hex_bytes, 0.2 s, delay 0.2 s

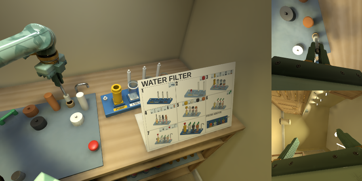R 113 680 -375, -77 -29 -57, 45 -88 -16, 110. L -343 392 442, -13 99 4, 25 0 97, 11. Base. Camera 1424, 0 71 71, 100 0 0

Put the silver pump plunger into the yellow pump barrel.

80080080080080080000076E83A5978007FF7F0F0C800800800
